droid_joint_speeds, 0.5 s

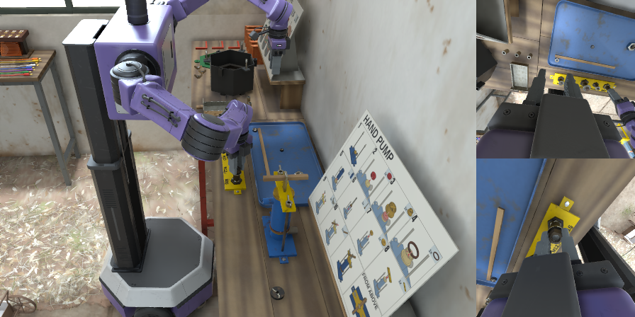R joints 88 50 64 128 -85 -82 151, 350 -150 68, 0 0 -100, -73 -69 0, 23. L joints 115 48 70 106 -43 -101 91, 486 187 270, 0 0 -100, 9 -100 0, 36. Torso joints 807. Base. Camera 338 -1198 931, 1 79 -62, 100 0 2

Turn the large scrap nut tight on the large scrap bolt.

[0.00, 0.00, 0.00, 0.00, 0.00, 0.00, 0.00, 0.64, 0.00, 0.00, 0.00, 0.00, 0.00, 0.00, 0.00, 0.61, 0.000, 0.000, 0.000, 0.000]
